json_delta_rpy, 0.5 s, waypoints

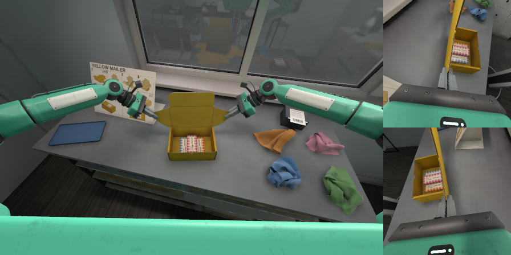R 632 -163 172, -1 71 -71, 100 1 -1, 2. L 622 183 173, 0 -71 -70, -100 -2 2, 2. Base. Head 1 50. Camera 133 1 678, 64 1 -77, 2 -100 0

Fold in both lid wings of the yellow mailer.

{"right": {"position": {"x": -12.4, "y": 1.2, "z": 0.1}, "rotation": {"roll": -0.5, "pitch": -0.1, "yaw": -11.5}, "grip": 0.00}, "left": {"position": {"x": -14.1, "y": -1.2, "z": 0.0}, "rotation": {"roll": 0.5, "pitch": 0.4, "yaw": 11.4}, "grip": 0.00}}
